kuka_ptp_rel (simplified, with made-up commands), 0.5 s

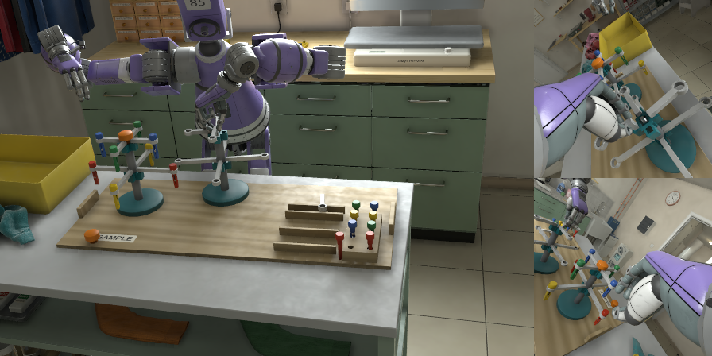R joints 150 111 -78 123 122 -72 -15, 347 -351 305, 31 21 -93, 76 53 37, 22, tips 15 29 124, 24 66 126, 6 65 126, -10 40 66. L joints 134 42 -84 96 126 -75 -35, 468 60 244, -3 0 -100, 4 100 0, 5, tips 14 -35 125, 23 -57 125, 6 -55 125, -10 -43 56. Torso joints 382. Base. Camera 2021 410 934, -87 -12 -48, -9 99 -9

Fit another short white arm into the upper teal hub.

R: GRIP(22.0)
L: PTP_REL {A1 -0.02, A2 0.79, A3 0.28, A4 2.23, A5 -1.92, A6 1.21, A7 0.72}
L: GRIP(0.6)
L: SET_index({index_x 0.8, index_y -1.1, index_z -0.2})
